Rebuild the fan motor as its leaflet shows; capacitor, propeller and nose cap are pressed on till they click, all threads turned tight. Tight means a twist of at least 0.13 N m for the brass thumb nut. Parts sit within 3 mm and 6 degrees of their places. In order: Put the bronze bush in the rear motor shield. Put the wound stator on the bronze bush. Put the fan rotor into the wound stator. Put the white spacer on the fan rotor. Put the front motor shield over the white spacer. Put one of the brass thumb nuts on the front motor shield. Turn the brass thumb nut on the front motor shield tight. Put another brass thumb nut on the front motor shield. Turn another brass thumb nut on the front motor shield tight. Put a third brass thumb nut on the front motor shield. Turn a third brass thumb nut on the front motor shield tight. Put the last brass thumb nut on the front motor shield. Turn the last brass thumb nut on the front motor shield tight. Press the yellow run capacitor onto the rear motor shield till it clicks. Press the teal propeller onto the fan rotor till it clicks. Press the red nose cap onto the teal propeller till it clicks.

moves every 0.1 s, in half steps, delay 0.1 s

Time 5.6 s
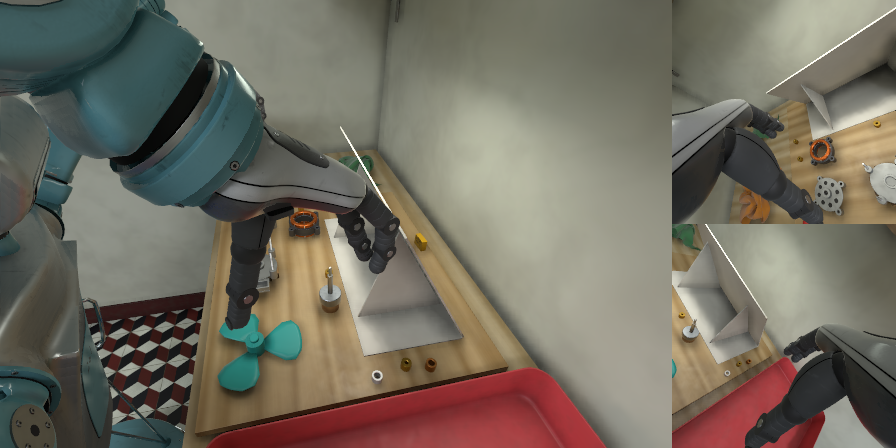C537 R496547294500600500583500555096t515488623i521606624m504606625e446538228 L452555399500600500417500445096t515512623i521394624m504394625e379539426

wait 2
R500502500 L500502500
Re499494496 Le498496501
Re499490493 Le496492501
R500500500e499488493 L500500500e494488502
Re501486492 Le494488502
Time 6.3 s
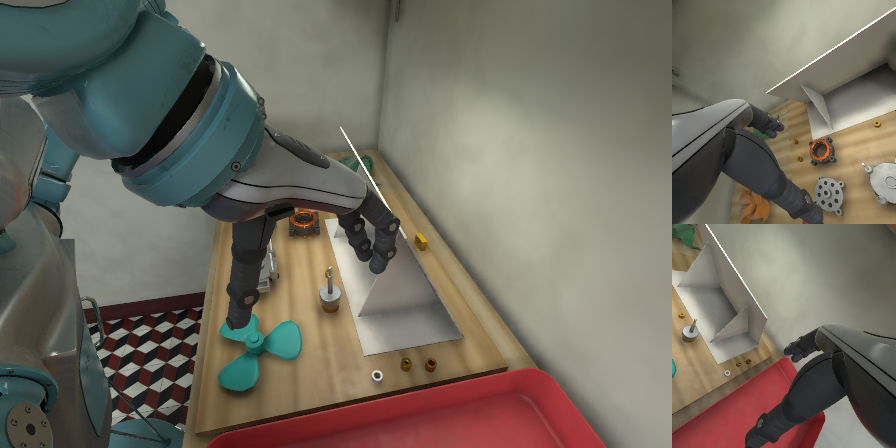C537 R496547294500600500583500555096t515488623i521606624m504606625e446537227 L452555399500600500417500445096t515512623i521394624m504394625e379538426

R501502502e499484490 Le494486502
Re498480489 Le493484504
Re497478487 L500502500e493482504
Re497476487 Le491480502
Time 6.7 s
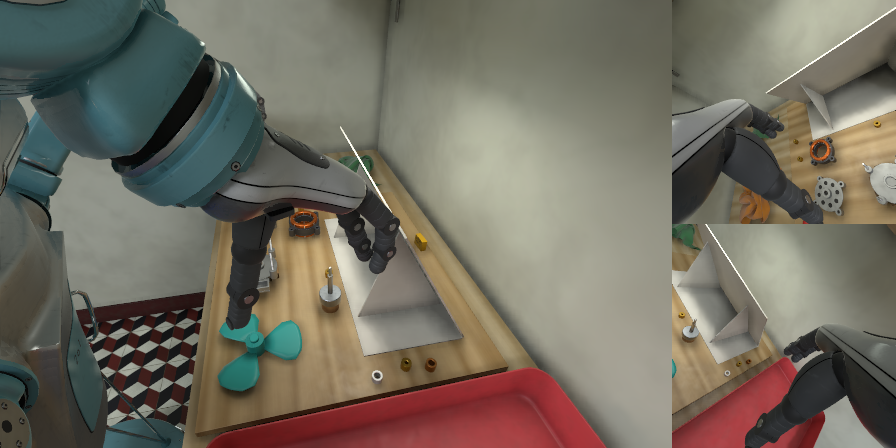C537 R496547294500600500583500555096t515488623i521606624m504606625e446534225 L452555399500600500417500445096t515512623i521394624m504394625e378535426

Re497476487 Le491478502
Re497474487 Le490476504
Re498472486 Le489476502
R500502500e497470487 Le491474502
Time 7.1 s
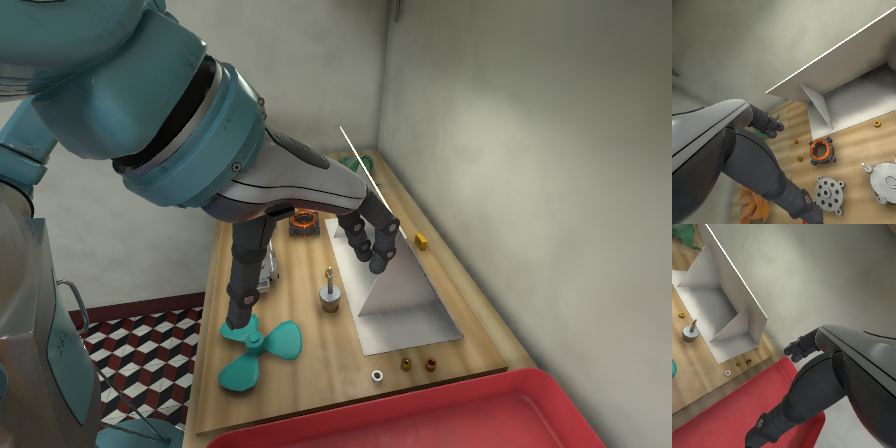C537 R496547294500600500583500555096t515488623i521606624m504606625e445528222 L452555399500600500417500445096t515512623i521394624m504394625e375530427

Re497470487 Le491474502
Re498470489 Le490474501
Re498470489 Le493476501
Re498468489 Le493476501
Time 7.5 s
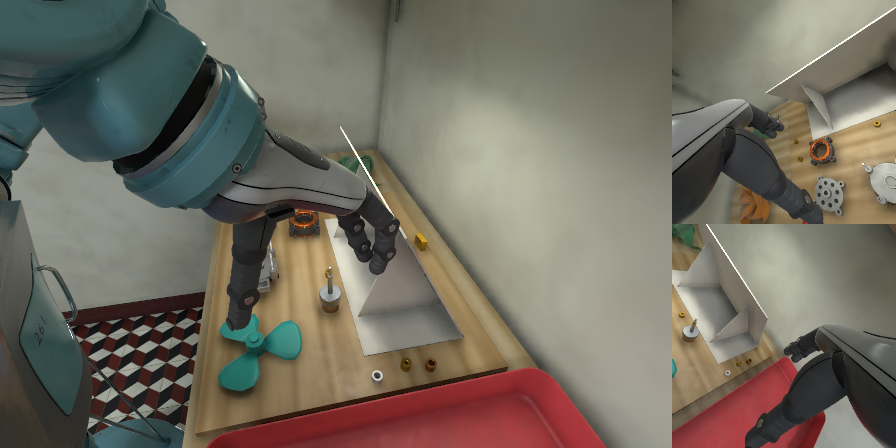C537 R496547294500600500583500555096t515488623i521606624m504606625e444521219 L452555399500600500417500445096t515512623i521394624m504394625e373525427

Re498466489 Le492474499
Re498466491 Le492472499
Re498468491 Le493474498
Re499468493 Le494476500
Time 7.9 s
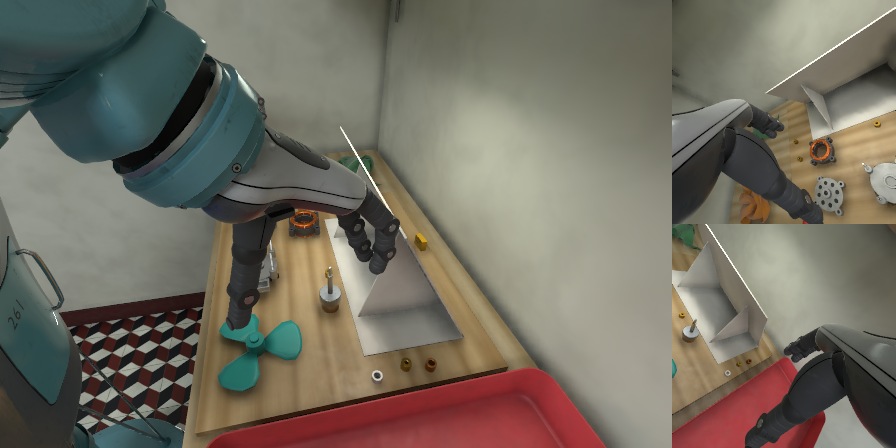C537 R496547294500600500583500555096t515488623i521606624m504606625e444514217 L452555399500600500417500445096t515512623i521394624m504394625e372519427

Re499466493 L500500500e494476500
Re499466493 Le494474500
Re500466494 Le495474497
R500500500e500466494 L500500500e496474498
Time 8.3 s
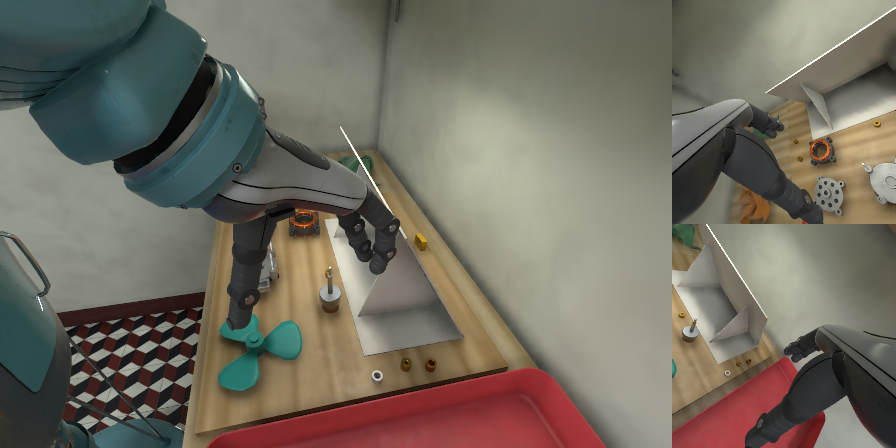C537 R496547294500600500583500555096t515488623i521606624m504606625e444507216 L452555399500600500417500445096t515512623i521394624m504394625e371514427

R500498500e502464496 Le496474498
Re500466497 Le496474498
Re500474497 Le497480497
Re502480499 L500500500e499486498
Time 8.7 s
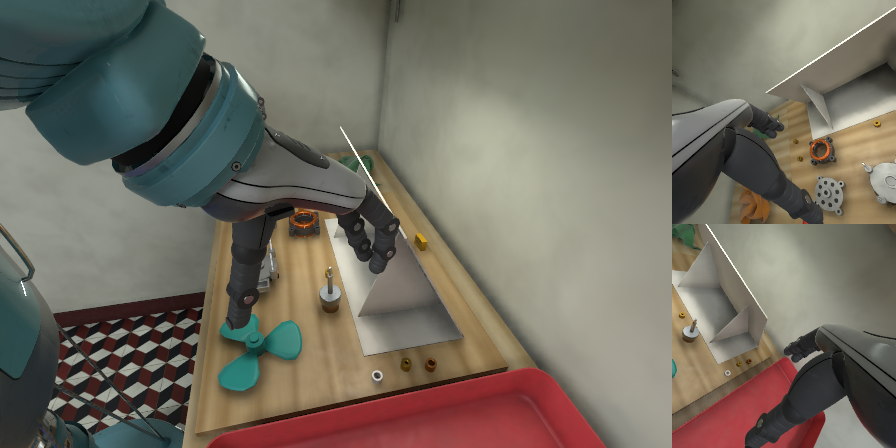C537 R496547294500600500583500555096t515488623i521606624m504606625e444499215 L452555399500600500417500445096t515512623i521394624m504394625e370508426

Re500482497 Le499488498
R499498498
Re499490498 L499498498e499492498
R500498500 Le499490498
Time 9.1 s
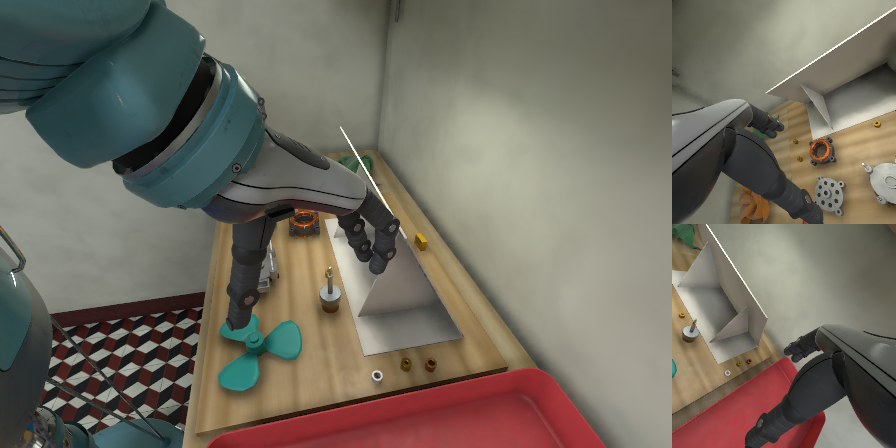C537 R496547294500600500583500555096t515488623i521606624m504606625e444496215 L452555399500600500417500445096t515512623i521394624m504394625e370506426

L500496500
hold
hold
hold
